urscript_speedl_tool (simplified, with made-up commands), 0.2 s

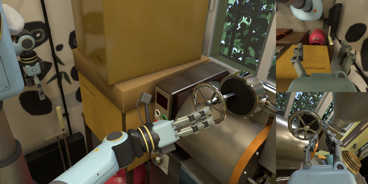R 167 418 512, 92 -14 37, 22 -59 -77, 24. L -415 617 908, 0 100 0, -58 0 81, 104. Camera 1650, 0 56 83, 100 0 0

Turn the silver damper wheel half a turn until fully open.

right: speedl(in_tool([0.052, -0.017, 0.083, 0.01, -0.02, 0.05]), a=5)
right: rq_move(195)
left: speedl(in_tool([0.000, 0.000, 0.000, 0.00, 0.00, 0.00]), a=5)
left: rq_move(0)
